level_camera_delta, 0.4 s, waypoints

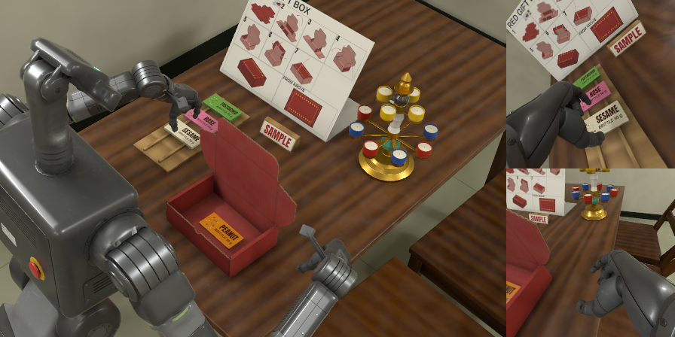R 198 1395 1069, -44 81 39, 71 4 71, 38, tips 16 10 124, 15 84 125, 7 44 74, -10 41 66, -22 39 60. L -116 1401 1524, 0 100 0, -69 0 -73, 38, tips 15 -10 124, 15 -83 125, 6 -44 74, -10 -40 66, -21 -39 60. Base. Camera 1468, 3 72 69, 100 -5 0

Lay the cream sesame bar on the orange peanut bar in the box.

R500500500500500500501t500500500i500500500m500500500r500500500l500500500 L497542499500499500499t500499500m500500500r500500500l500500500 B500500500
